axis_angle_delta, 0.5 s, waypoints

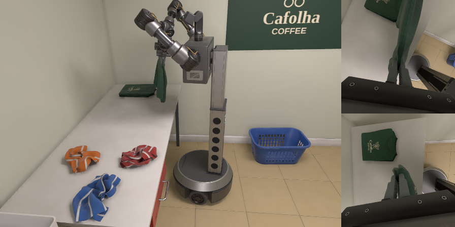R 420 -186 1225, 25 -26 -93, -91 -39 -14, 7. L 336 9 1225, 25 -27 -93, -91 -38 -14, 7. Base. Camera -243 1757 1723, 26 -85 -46, -96 -27 -4

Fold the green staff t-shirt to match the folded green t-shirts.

right position: -0.3 -0.2 0.1; rotation: 0.26 -0.73 -0.63 0.1; gripper: 0.7
left position: -0.2 -0.1 0.1; rotation: 0.53 -0.74 -0.41 0.2; gripper: 0.7
base: -0.1 0.0 -17.0
